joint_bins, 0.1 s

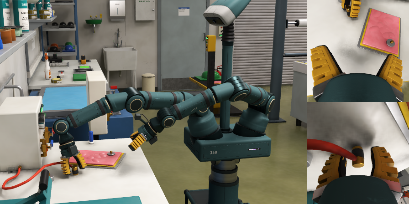R joints 66 55 -26 39 33 82 68, 283 -790 26, 22 25 -94, -47 87 12, 51. L joints -46 80 35 69 -27 16 153, 277 -541 124, -15 -78 -61, -98 19 0, 87. Torso joints 116. Camera 1964 -778 717, -95 19 -23, 20 98 0

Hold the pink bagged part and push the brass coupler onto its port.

128 128 128 128 128 128 128 145 128 128 128 128 128 128 128 254 128
